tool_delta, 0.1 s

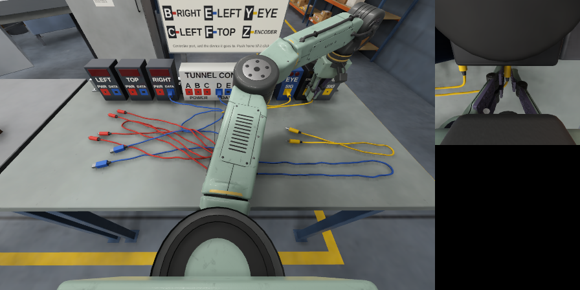R 381 370 550, 0 99 13, 100 0 0, 13. Base. Head 0 52. Camera 428, 0 78 62, 100 0 0

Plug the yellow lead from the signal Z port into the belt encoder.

R516500502499504500487 B500500500
